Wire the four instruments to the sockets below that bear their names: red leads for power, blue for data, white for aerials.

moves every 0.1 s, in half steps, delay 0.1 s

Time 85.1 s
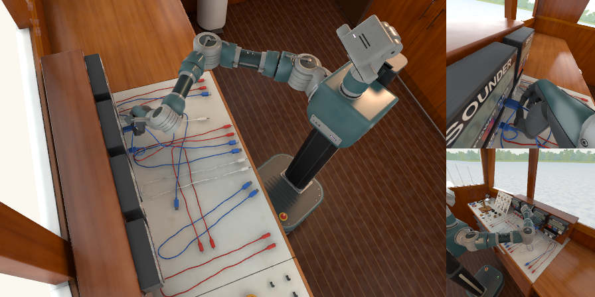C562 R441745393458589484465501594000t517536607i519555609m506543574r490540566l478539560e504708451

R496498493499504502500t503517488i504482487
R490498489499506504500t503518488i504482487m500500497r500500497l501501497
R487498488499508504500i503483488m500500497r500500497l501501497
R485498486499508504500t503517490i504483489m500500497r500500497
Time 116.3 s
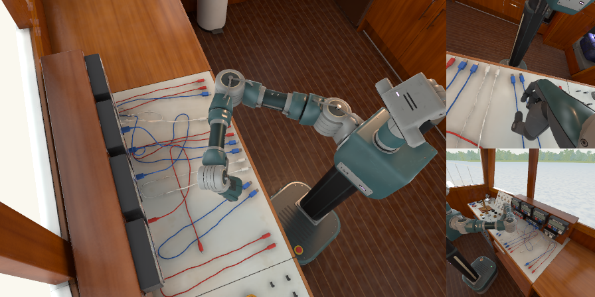C562 R522762348477595521596525490011t518528607i518566608m506543575r490540566l479539559e524709414

R539532526518586455500
R537538526520578456500
R533544523518560461500e512482532
R528546518513542472500e506472516
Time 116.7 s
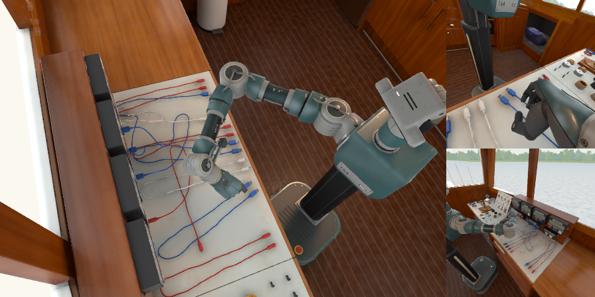C562 R532768354525591532576502436011t518528607i518566608m506543575r490540566l479539559e528713425

R520540511508524486500
R513532507
R505518503
R504508501
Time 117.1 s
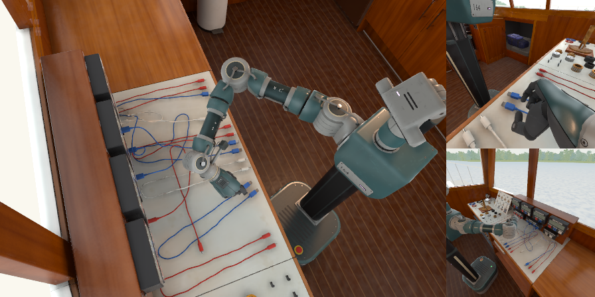C562 R536776357544585531562497421011t518528607i518566608m506543575r490540566l479539559e529710427

hold
R502500499
hold
hold
R531500500486502490500
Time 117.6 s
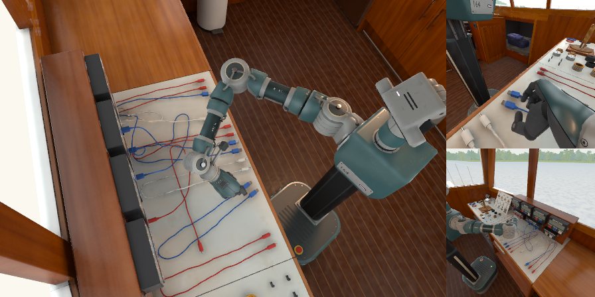C562 R536778357543585531562497422011t518528607i518566608m506543575r490540566l479539559e529710427

R555506502474506481500
R550520505474506479500
R526534505481504485500
R508538500
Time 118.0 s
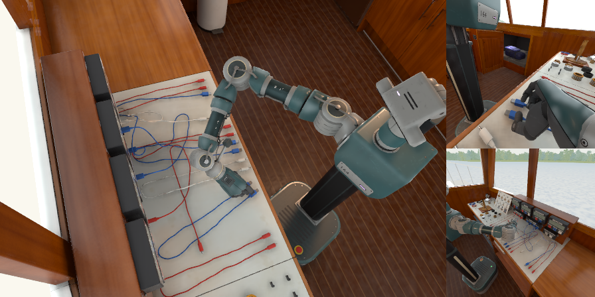C562 R545780357553583517558479422011t518528607i518566608m506543575r490540566l479539559e531712431

R504532499
R504522499
R503518503
R500516506503500503500
